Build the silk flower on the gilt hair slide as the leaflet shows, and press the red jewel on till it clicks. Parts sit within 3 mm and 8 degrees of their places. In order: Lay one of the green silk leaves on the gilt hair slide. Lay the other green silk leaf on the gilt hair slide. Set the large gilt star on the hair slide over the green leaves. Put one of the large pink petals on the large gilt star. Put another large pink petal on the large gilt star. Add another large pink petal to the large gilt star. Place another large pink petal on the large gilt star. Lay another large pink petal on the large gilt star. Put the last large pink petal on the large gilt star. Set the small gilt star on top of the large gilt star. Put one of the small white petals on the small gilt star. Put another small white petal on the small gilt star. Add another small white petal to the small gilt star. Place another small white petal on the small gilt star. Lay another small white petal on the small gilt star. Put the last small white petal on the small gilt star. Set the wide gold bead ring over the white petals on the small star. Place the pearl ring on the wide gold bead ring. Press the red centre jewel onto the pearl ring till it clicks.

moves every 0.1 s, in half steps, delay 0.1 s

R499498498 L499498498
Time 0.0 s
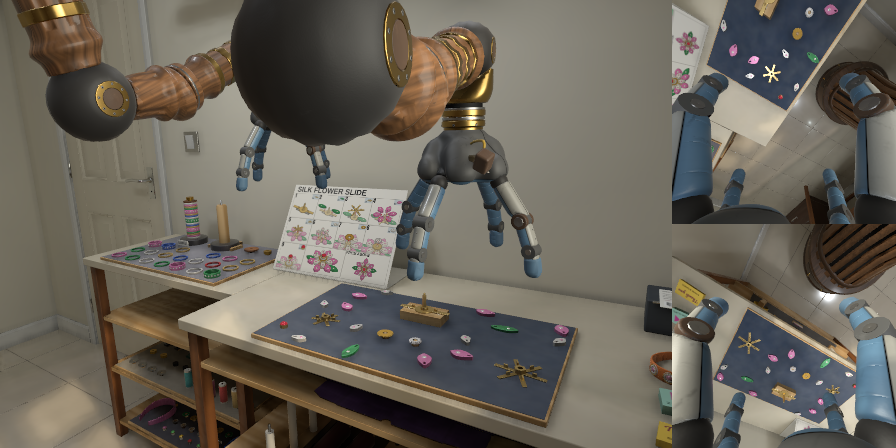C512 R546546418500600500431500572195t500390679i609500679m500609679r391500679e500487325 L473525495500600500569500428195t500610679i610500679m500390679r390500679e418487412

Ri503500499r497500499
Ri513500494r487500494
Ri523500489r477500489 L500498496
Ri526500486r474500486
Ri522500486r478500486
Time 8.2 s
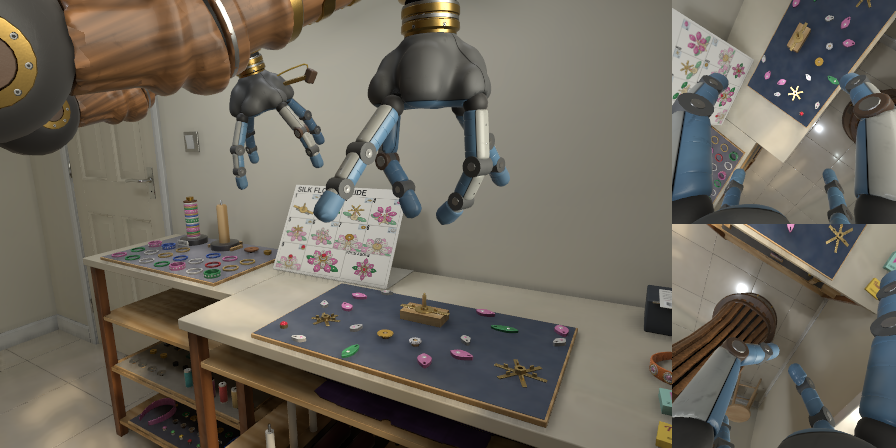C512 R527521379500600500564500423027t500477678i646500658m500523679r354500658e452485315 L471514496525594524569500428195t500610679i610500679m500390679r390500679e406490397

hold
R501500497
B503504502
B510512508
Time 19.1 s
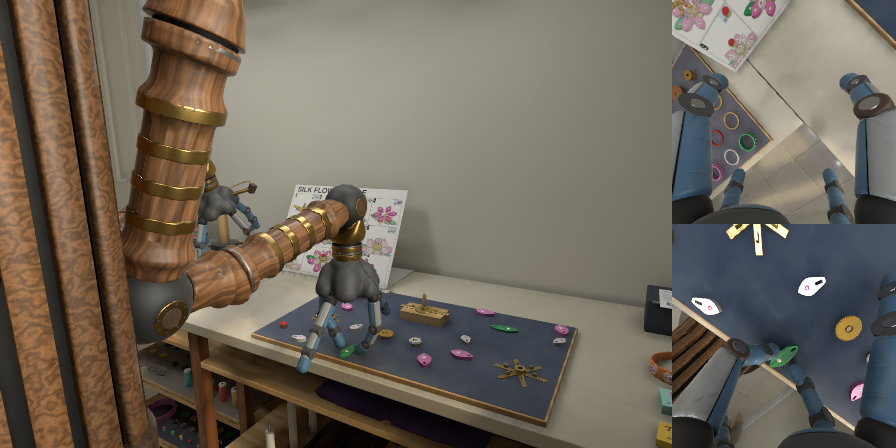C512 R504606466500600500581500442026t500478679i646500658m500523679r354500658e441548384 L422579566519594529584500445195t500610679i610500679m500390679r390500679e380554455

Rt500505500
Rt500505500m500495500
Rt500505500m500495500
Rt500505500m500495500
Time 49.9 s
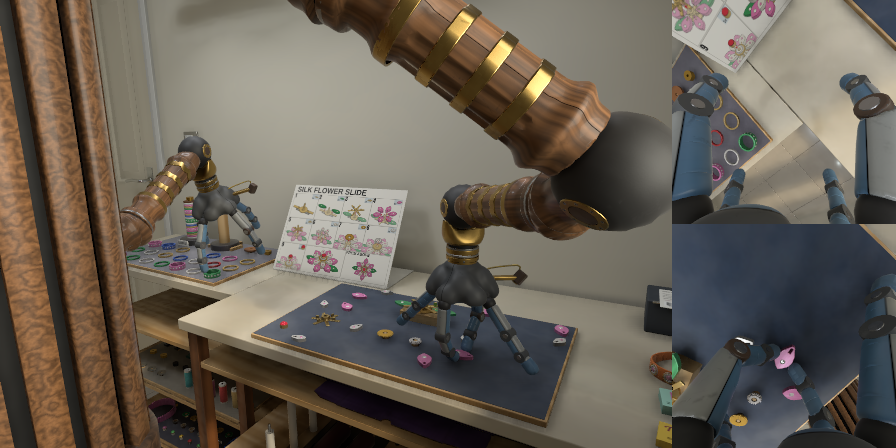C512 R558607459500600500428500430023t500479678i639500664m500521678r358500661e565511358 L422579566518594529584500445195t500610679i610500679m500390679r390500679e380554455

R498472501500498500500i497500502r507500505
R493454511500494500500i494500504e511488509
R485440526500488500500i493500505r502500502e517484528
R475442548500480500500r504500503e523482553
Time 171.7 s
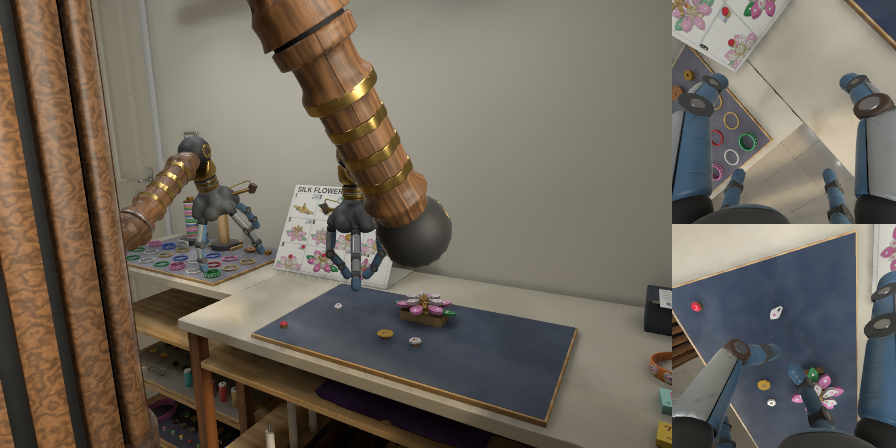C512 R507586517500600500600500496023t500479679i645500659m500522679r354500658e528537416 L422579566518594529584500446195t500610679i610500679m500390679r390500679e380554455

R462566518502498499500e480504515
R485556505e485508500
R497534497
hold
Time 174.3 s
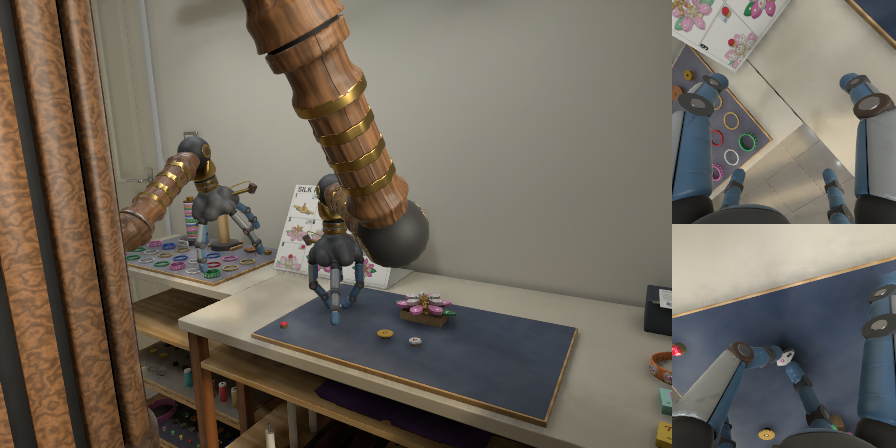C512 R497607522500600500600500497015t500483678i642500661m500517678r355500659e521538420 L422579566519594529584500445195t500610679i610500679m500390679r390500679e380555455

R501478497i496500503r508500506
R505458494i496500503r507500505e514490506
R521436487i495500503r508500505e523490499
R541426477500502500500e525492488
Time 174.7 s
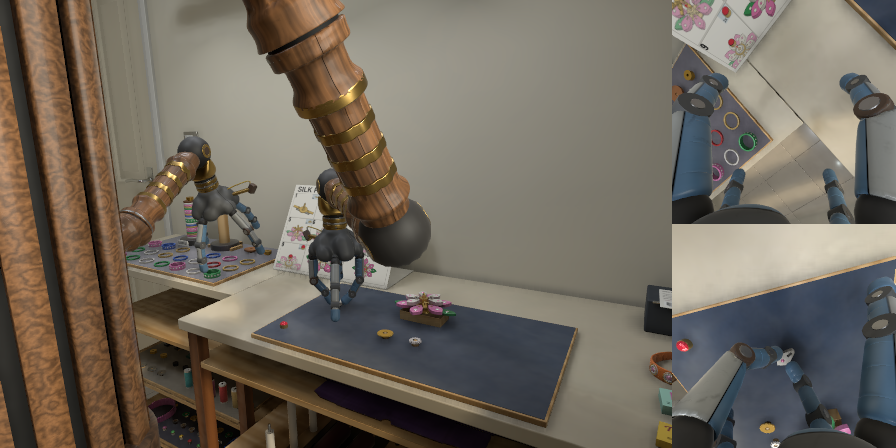C512 R498603522500600500600500497014t500484679i637500665m500517679r365500666e522538420 L422579566519594529584500445195t500610679i610500679m500390679r390500679e380555455

R562440464i496500503r506500504e527498473
R582462453498504501500i494500504e527502460
R591484448e523504455
R595494449498502501500i498500501r502500501e521504453
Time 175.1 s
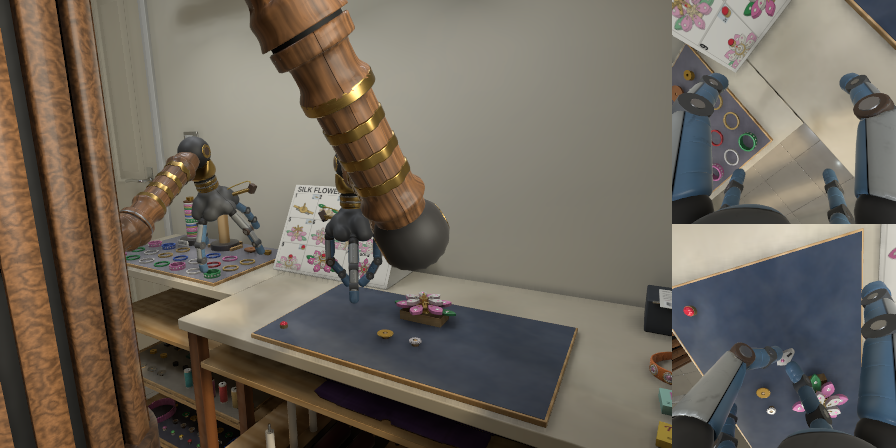C512 R511590515500600501600500495014t500484679i632500669m500517679r372500671e528538413 L422579566519594529584500445195t500610679i610500679m500390679r390500679e380555455

R594500447498504501500i499500500e521502453
R592500448i499500500e520500456
R591502450497502499500e519498460
R585506452497504499500e516498465
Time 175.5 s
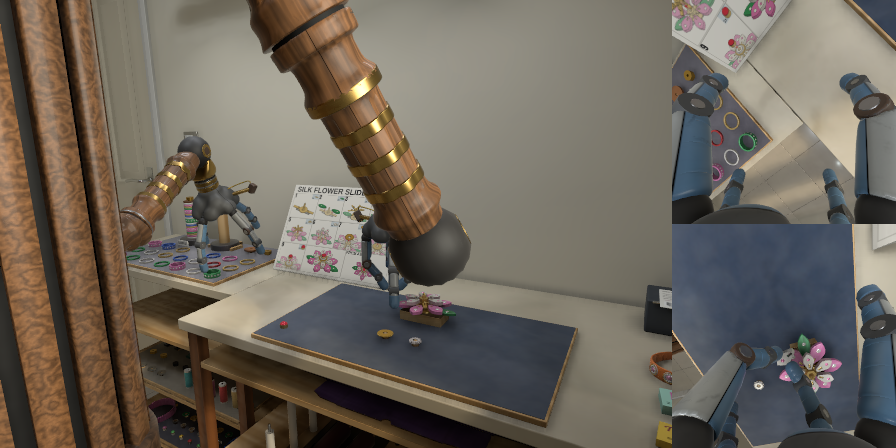C512 R532589504499600501600501493014t500484679i628500671m500517679r374500672e531539401 L422579566519594529584500445195t500610679i610500679m500390679r390500679e380554455

R564510463e511498475
R539514477e508498485
R515510489
hold
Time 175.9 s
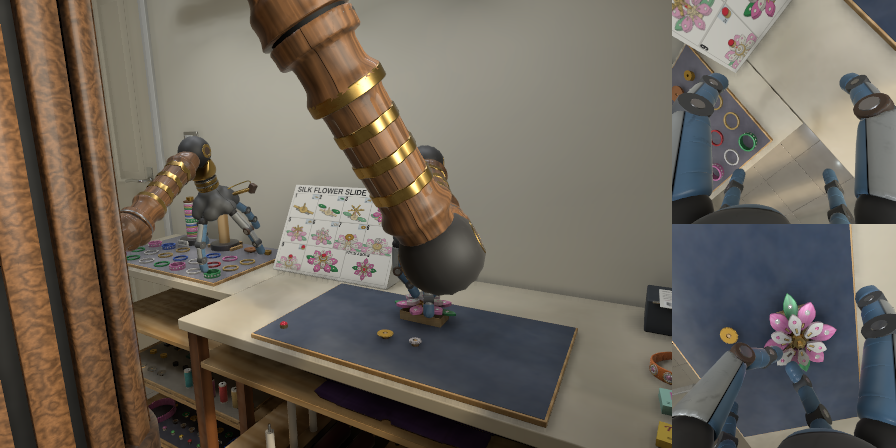C512 R547592496499600500600501492014t500484679i627500671m500517679r374500672e533539394 L422579566519594529584500445195t500610679i610500679m500390679r390500679e380554455

R498498501
hold
hold
hold
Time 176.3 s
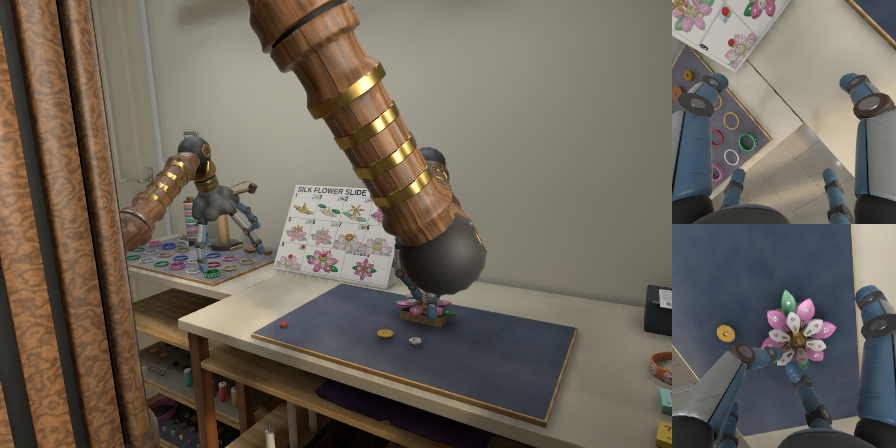C512 R547592496500600500600500492014t500484679i627500671m500517679r374500672e534539394 L422579566519594529584500445195t500610679i610500679m500390679r390500679e380555455

R497498499
hold
hold
R497498499
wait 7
R497504499500502500500
R497508499
R497508499
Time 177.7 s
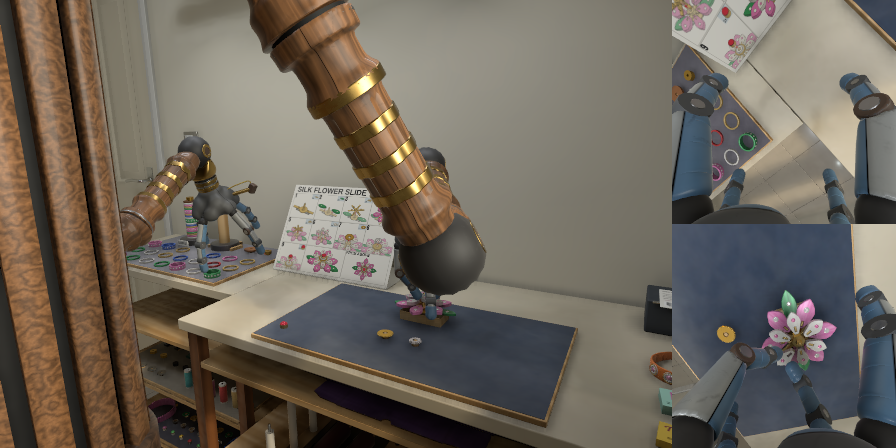C512 R547593496500600500600500491014t500484679i627500671m500517679r374500672e533540394 L422579566518594529584500445195t500610679i610500679m500390679r390500679e380555455

R497506499
R499504498
R499502498
R499504498
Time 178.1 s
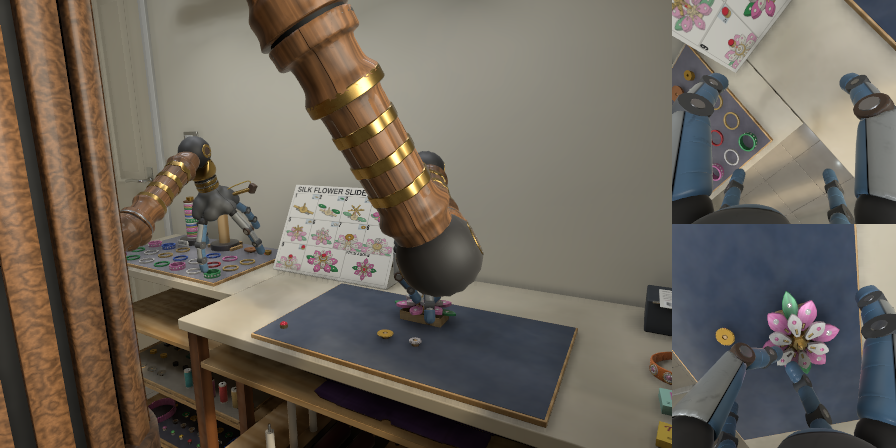C512 R547594496500600500600500491014t500484679i627500671m500517679r374500672e533540394 L422579566519594529584500445195t500610679i610500679m500390679r390500679e380555455

R499504498
R499504498t500505497i499500501m500495498
hold
R499500498
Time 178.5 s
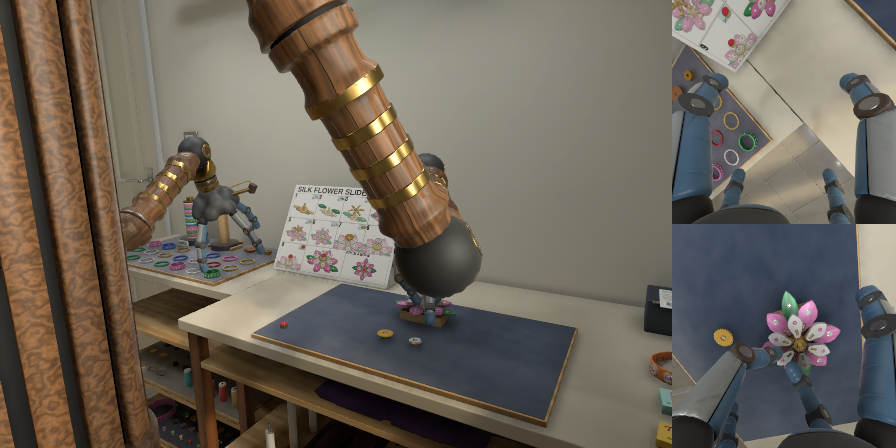C512 R547596496500600500600500491014t500484679i627500671m500517679r374500672e532540394 L422579566518594529584500445195t500610679i610500679m500390679r390500679e380555455

Rt500501500m500495497
hold
hold
Rm501497499
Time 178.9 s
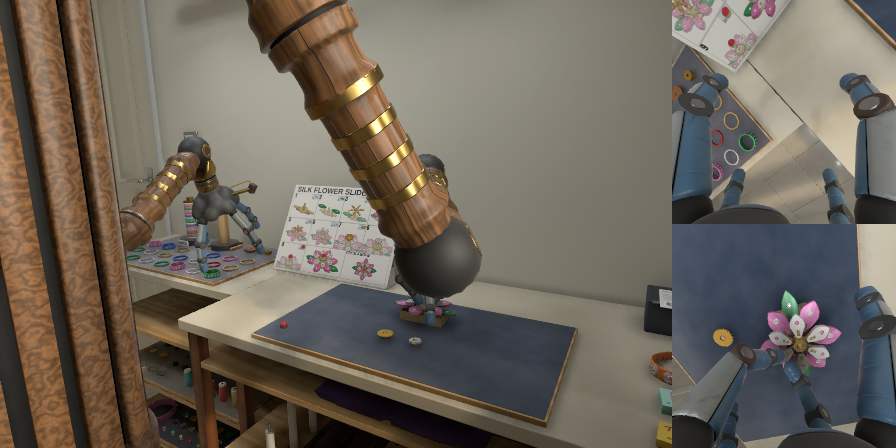C512 R547596496500600500600500491006t500488677i626500672m500513677r374500672e532540394 L422579566519594529584500445195t500610679i610500679m500390679r390500679e380555455

hold
R497492499t500501499
R497482499i501500499m500498499
R499480498t500500501i502500498r498500499
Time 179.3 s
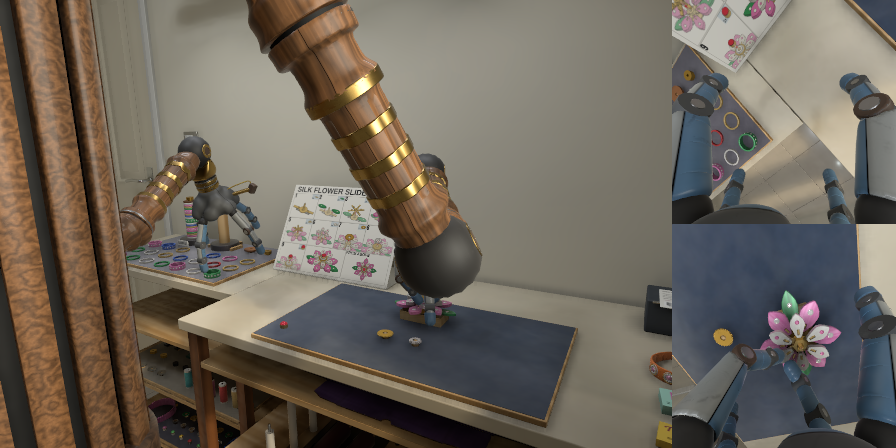C512 R547595496500600500600500491005t500487677i626500672m500513677r374500672e532540394 L422579566518594529584500445195t500610679i610500679m500390679r390500679e380555455

R499488498t500496502i518500488m500504502r484500489
Rt500496502i519500487
Ri516500488r484500488
hold
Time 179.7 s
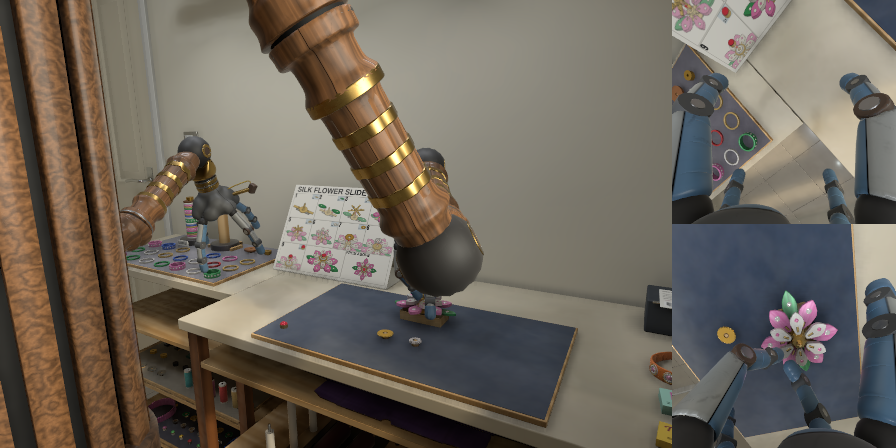C512 R547592496500600500600500491008t500485678i640500663m500514678r362500664e533540394 L422579566519594529584500445195t500610679i610500679m500390679r390500679e380555455

hold
Rr498500498
hold
hold
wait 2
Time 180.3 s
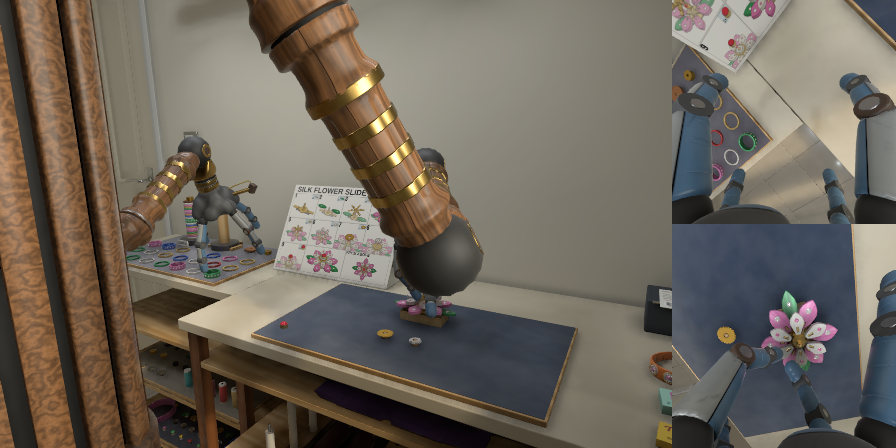C512 R547593496500600500600500491011t500484679i646500657m500515679r354500657e533540394 L422579566518594529584500445195t500610679i610500679m500390679r390500679e380555455

hold
R499498498
hold
R499500498500502500500t500497500m500504500
R497500497500510500500t500495500m500506500
R494502494502516499500t500495500
R496504493502514499500
R497504497500510500500
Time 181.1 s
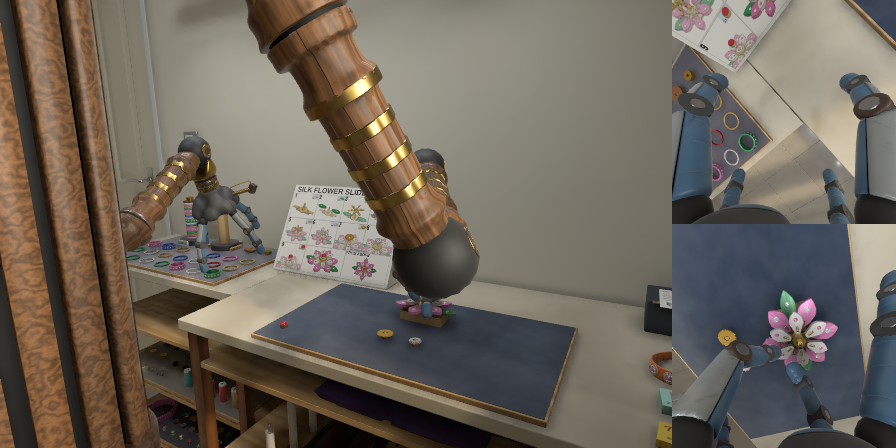C512 R546593495500600500598500483021t500480679i646500657m500520679r354500657e530542393 L422579566518594529584500445195t500610679i610500679m500390679r390500679e380555455

R497506499
R499506498
R499506498
R499506498
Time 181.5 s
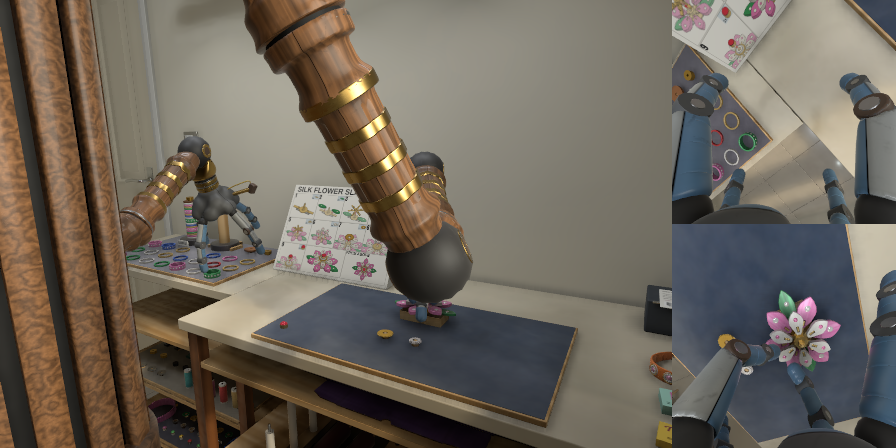C512 R546595495500600500598500480022t500479679i646500657m500521679r354500657e529542394 L422579566518594529584500445195t500610679i610500679m500390679r390500679e380555455

R497506499
hold
R499500498
R499500498
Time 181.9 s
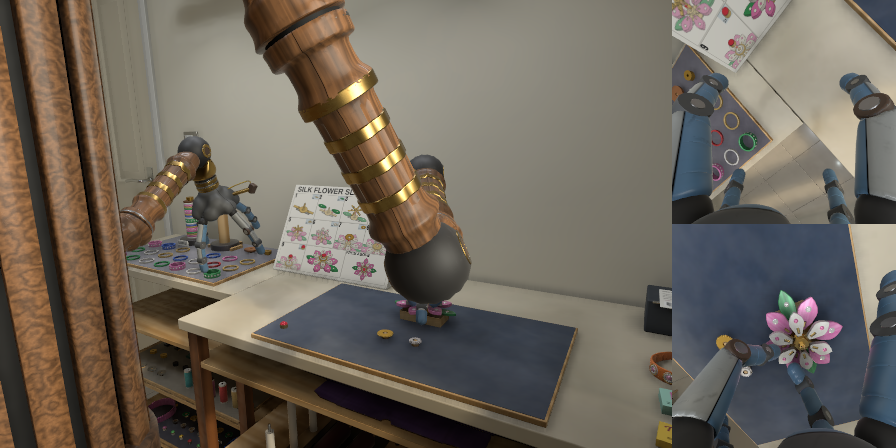C512 R546596495500600500598500480022t500479679i646500657m500521679r354500657e529542394 L422579566519594529584500445195t500610679i610500679m500390679r390500679e380555455

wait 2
Rt500503500m500497500
Rt500502500i499500501m500497499r501500501
Rt500504498i495500504m500494497r507500506
Rt500501500i499500500m500499500r500500501
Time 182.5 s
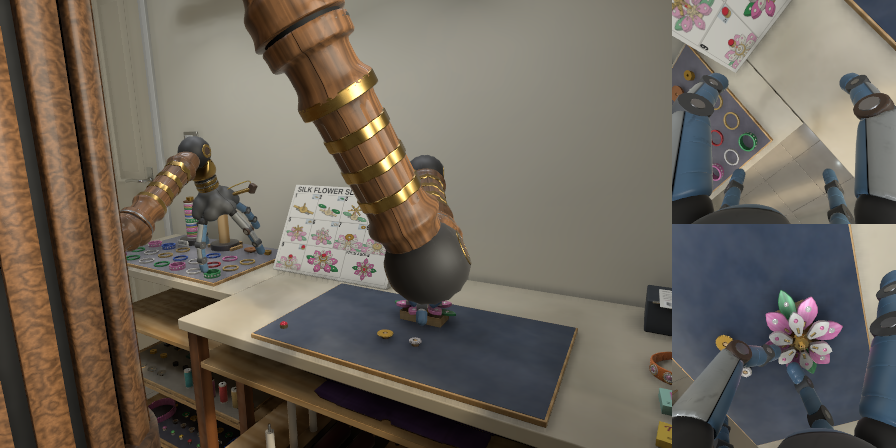C512 R546596495500600500598500480018t500481679i646500657m500519679r354500657e529542393 L422579566518594529584500445195t500610679i610500679m500390679r390500679e380555455

Rt500503499i498500502m500496499r502500502
Ri494500505m500496499r506500504
Rt500503499r508500506
R499498498500496500500t500501499m500498499r508500506
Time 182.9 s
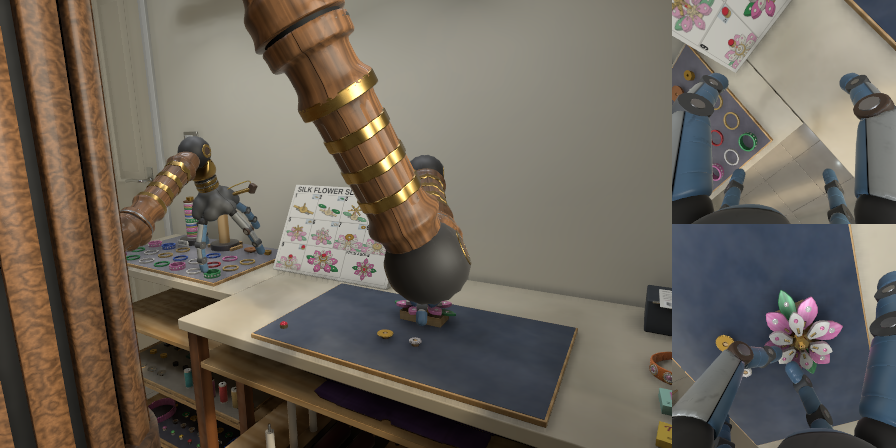C512 R546596495500600500598500480013t500483678i643500660m500516678r358500661e529542393 L422579566519594529584500445195t500610679i610500679m500390679r390500679e380555455

R501498497500492500500t500502499i495500504r506500504
R503498497500490500500i496500503r505500504
R504498499500490500500
R502500499500492500500t500501500i499500501
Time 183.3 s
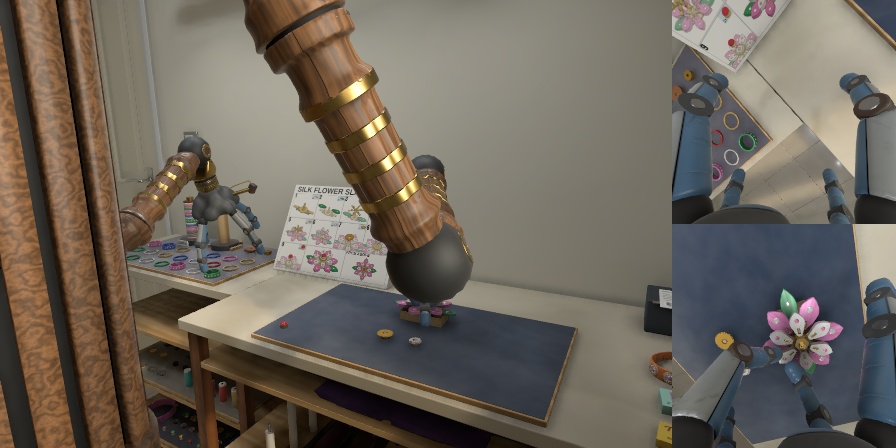C512 R547596495500600500599500486011t500484677i635500667m500515677r367500668e530542393 L422579566519594529584500445195t500610679i610500679m500390679r390500679e380555455

R499500498500494500500i499500500
R499498498
Ri501500499
Ri499500501
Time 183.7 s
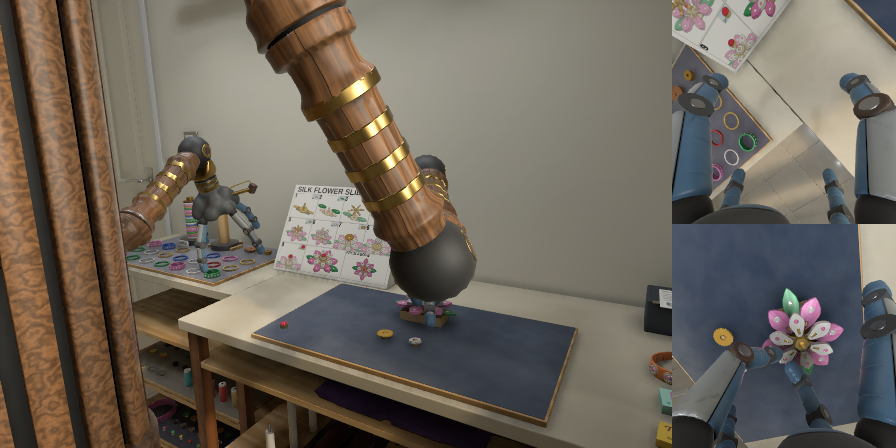C512 R547596495500600500599500489011t500484678i633500668m500515677r368500669e530541393 L422579566519594529584500445195t500610679i610500679m500390679r390500679e380555455

hold
Rm500499500
Ri499500500
Ri501500499
